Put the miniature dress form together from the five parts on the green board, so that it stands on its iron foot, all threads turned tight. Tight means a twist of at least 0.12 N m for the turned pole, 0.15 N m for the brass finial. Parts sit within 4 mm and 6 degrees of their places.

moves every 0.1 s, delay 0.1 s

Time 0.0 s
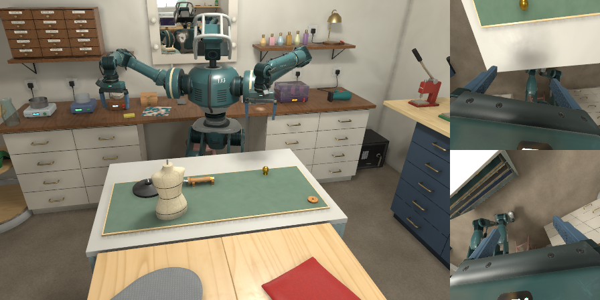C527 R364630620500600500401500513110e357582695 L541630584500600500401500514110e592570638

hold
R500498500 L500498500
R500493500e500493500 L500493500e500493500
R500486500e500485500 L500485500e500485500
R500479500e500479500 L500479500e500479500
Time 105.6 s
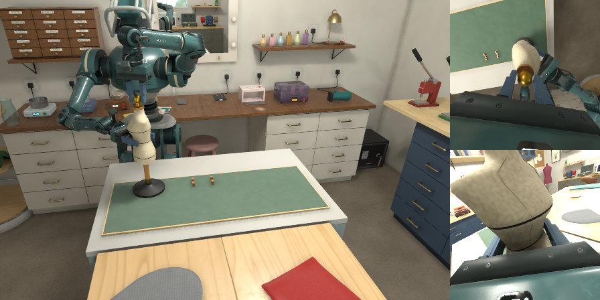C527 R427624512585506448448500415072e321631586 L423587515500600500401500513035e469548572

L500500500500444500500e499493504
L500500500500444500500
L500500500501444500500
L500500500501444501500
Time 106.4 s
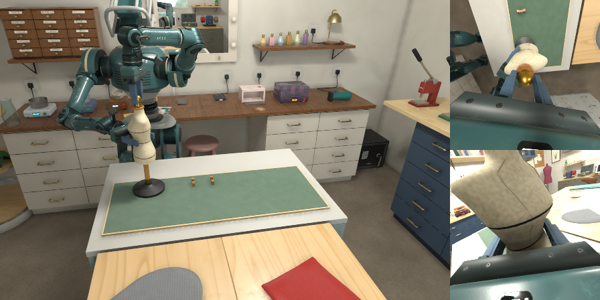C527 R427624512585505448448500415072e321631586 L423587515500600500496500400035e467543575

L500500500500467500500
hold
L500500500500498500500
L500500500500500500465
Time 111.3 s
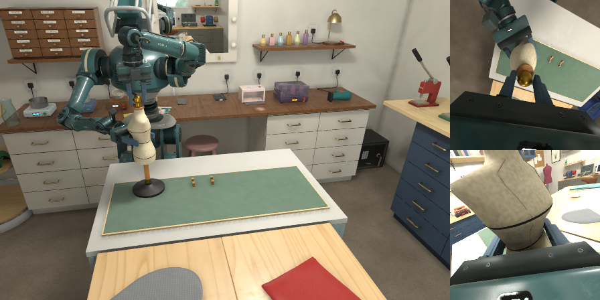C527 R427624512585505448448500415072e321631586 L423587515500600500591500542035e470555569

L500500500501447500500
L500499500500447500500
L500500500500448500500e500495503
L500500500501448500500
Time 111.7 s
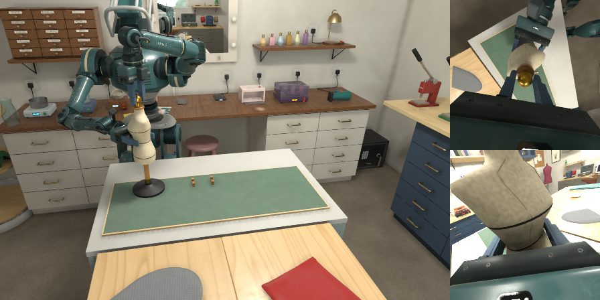C527 R427624512585505448448500415072e321630586 L423587515500600500536500593035e470554570

L500500500501448500500
L500500500501448500500e500495503
L500500500500447500500
L500500500500448500500
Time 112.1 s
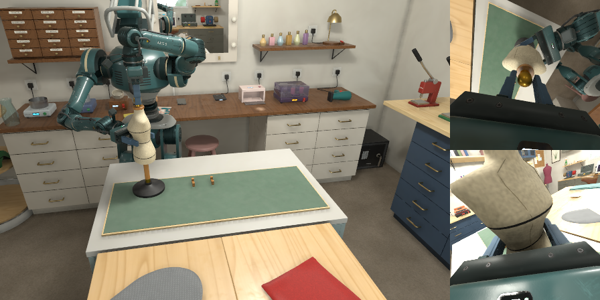C527 R427624512585506448448500415072e321631586 L423587515500600500460500592035e469552571

L500500500500448500500e499494503
L500500500501448500500
L500500500501448500500
L500500500500448500500e500494503
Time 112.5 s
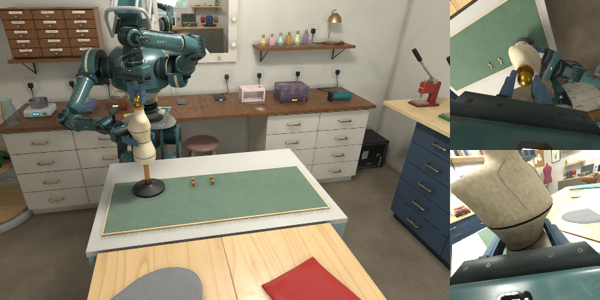C527 R427624512585506448448500415072e321631586 L423587515500600500411500546035e469549572

L500500500500448500500
L500499500500447501500
L500500500501447501500e498493504
L500500500501447500500
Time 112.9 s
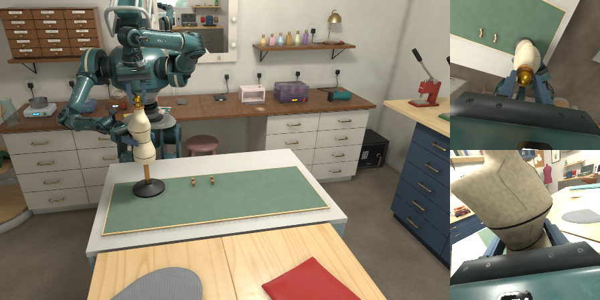C527 R427624512585505448448500415072e321631586 L423587515500600500407500462035e469547573

L500500500500448500500
L500500500500448500500e498493503
L500500500501448500500
L499500500501448500500
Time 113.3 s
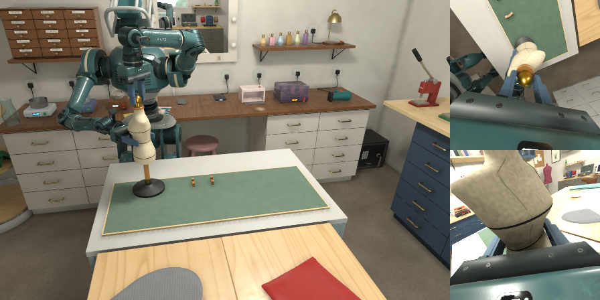C527 R427624512585506448448500415072e321631586 L423587515500600500461500408035e468544574

L500500500500447500500e497492504
L501500500500459500500
L500500500500480500500
hold
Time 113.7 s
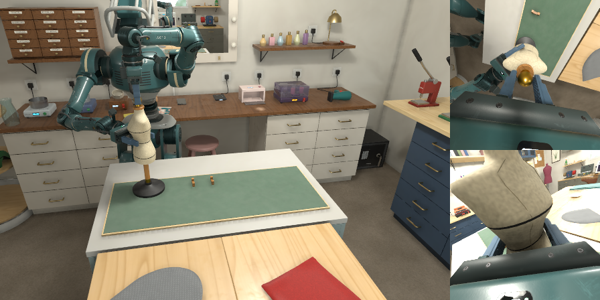C527 R427624512585505448448500415072e321631586 L423587515500600500531500405035e466542576

hold
L500500500500500500465
hold
hold
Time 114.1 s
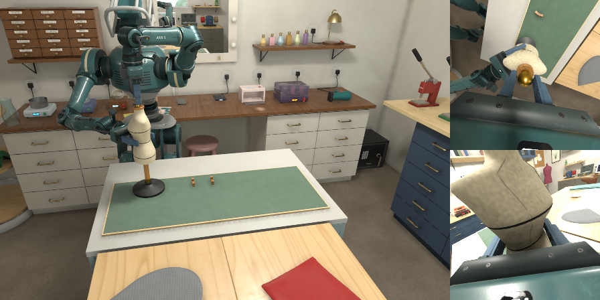C527 R427624512585505448448500415072e321631586 L423587515500600500535500406030e466542576

hold
L500500500500513500500
L500500500500535500500
L501500500499550500500e503505497
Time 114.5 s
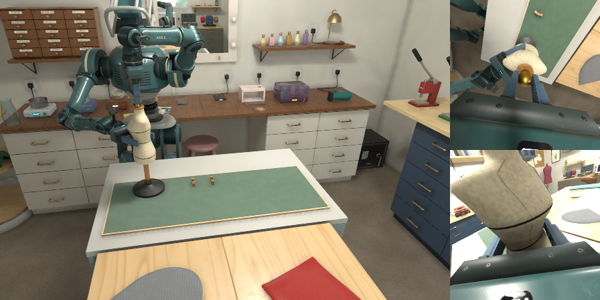C527 R427624512585505448448500415072e321631586 L423587515500600500529500404027e466542575

L501500500499556500500
L500500500499556500500
L500500499499557500500e503506497
L500500499499556500500
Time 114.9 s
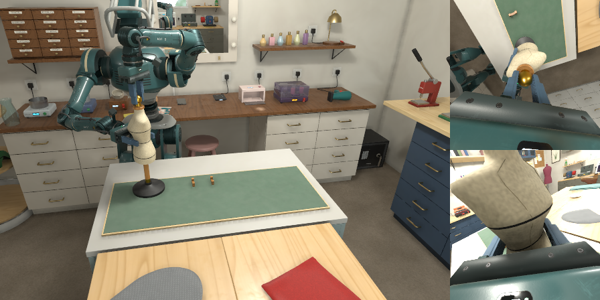C527 R427624512585505448448500415072e321631586 L423587515500600500453500412027e468545574

L500500500499556501500
L500500500499557501500e504506498
L499500499499556501500
L499500499499556500500
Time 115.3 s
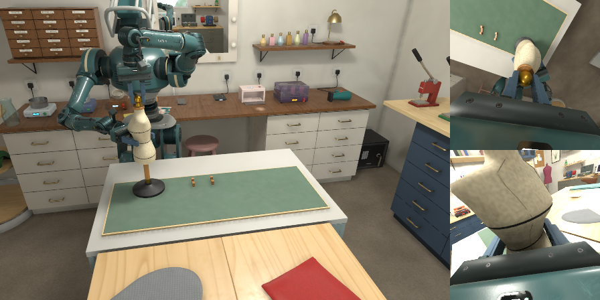C527 R427624512585505448448500415072e321631586 L423587515500600500403500476027e469548573

L499500500500557500500e501505498
R500500500500500500500 L500500500500557501500
L500500500500557501500
L500500500500557501500e502505498
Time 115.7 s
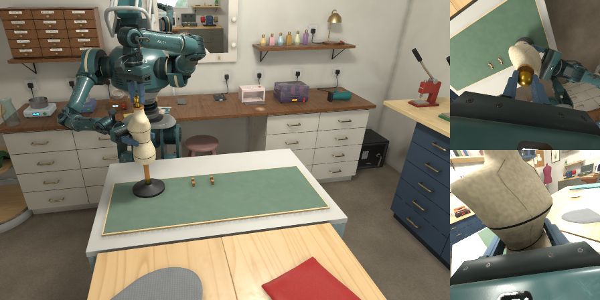C527 R426624512585505448448500415072e321631586 L423588515501600500417501556027e469550571

L499500500500557501500
L499500501499557500500
L500500501499556500500e501504498
L500500500500556500500
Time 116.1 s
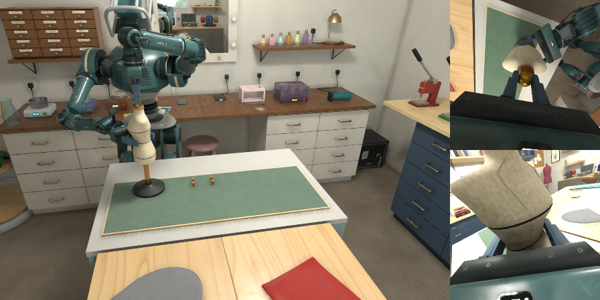C527 R426624512585505448448500415072e321631586 L423588515500600500476500597027e470553570

L500500500500556500500
L500500500500557500500e500503499
R500500500 L500500500499556500500
L500500500499556500500
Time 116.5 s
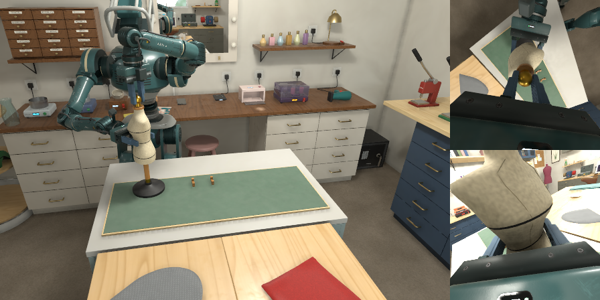C527 R427624512585505448448500415072e321631586 L423588515500600500564499577027e470555569

L500500500500557500500e501504500
L500500500500557501500
L500500500499557501500
L500500500500543501500e501502499
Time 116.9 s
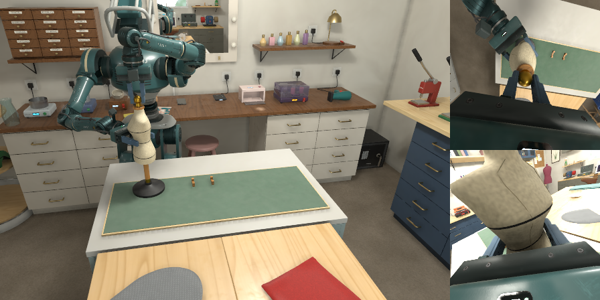C527 R427624512585505448448500415072e321631586 L423588515501600500600499504027e470556569

L499500500500521501500
L499500500500506500500
hold
hold
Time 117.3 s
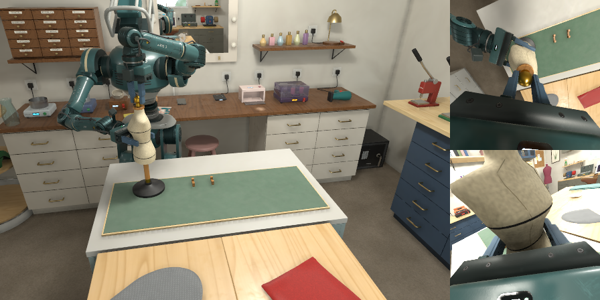C527 R427624512585505448448500415072e321631586 L423588515501600500594499465027e470557568

L500500500500500501510
L500500500500500501508
hold
hold
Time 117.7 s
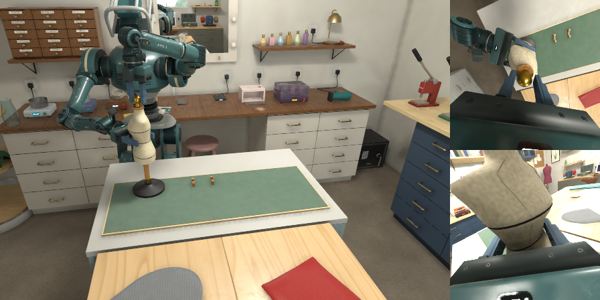C527 R426624512585505448448500415072e321631586 L423588515500600500593500465037e470557569

L500500500500488500500
L500500500500468500500
L500500500501453500500
L500500500501448500500e500495503
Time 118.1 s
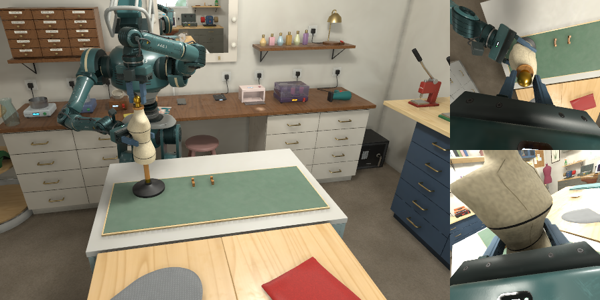C527 R426624512585505448448500415072e321631586 L423588515500600500599500485035e470557569

L500500501501447500500
L500500501500447500500
L500500500500448500500e500496501
L500500499501448500500
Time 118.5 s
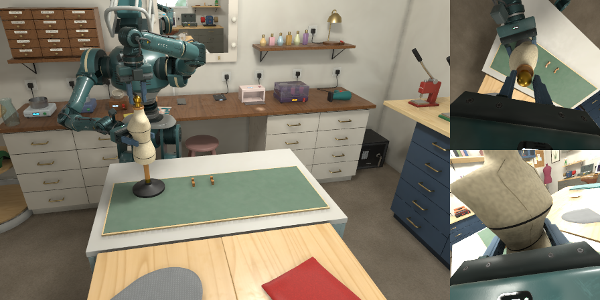C527 R426624512585505448448500415072e321631586 L423588515500600500581500559035e470555569

L500500500501448500500e498494502
L500500500501447500500
L500499500500448500500
L500500500500448500500e500495502
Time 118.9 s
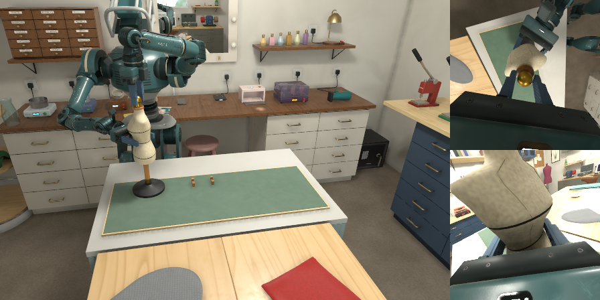C527 R426624512585505448448500415072e321631586 L423588515500600500516500599035e470553570

L500500500501448500500
L500500500501447500500
L500501500501448500500e499494502
L500500500501447500500
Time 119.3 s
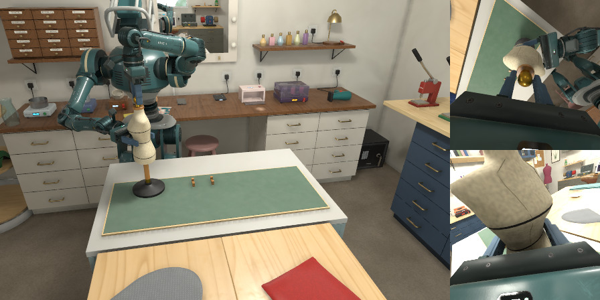C527 R427624512585505448448500415072e321631586 L423588515500600500451500587035e469552571

L500499500500448500500
L500500501500448500500e499494503
L500500500501448500500
L500500500501447500500
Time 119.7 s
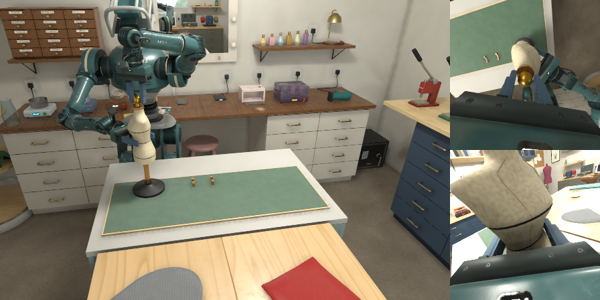C527 R426624512585505448448500415072e321631586 L423588515500600500402500519035e469549572

L500500500500447500500e499493503
L500500500500448500500
L500499500500448500500
L500500500501447500500e497493503
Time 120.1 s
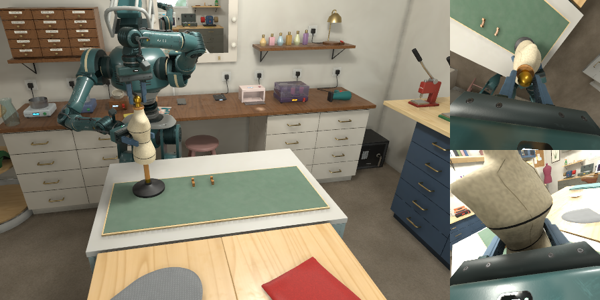C527 R427624512585506448448500415072e321631586 L423588515500600500417500445035e468547573

L500500500501447500500
L500500500500447500500
L500501500500447500500e498493504
L500500500500448500500
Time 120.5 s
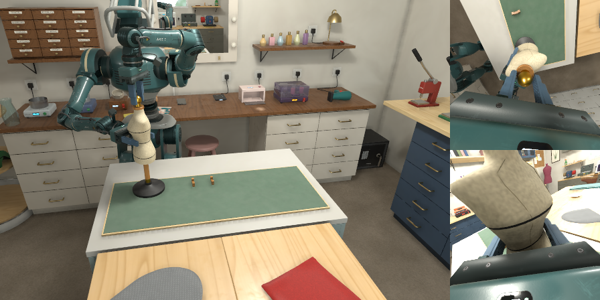C527 R426624512585505448448500415072e321631586 L423588515501600500480500402035e467544574

L500499500500459500500
L500500500500480500500
hold
L500500500500500500500
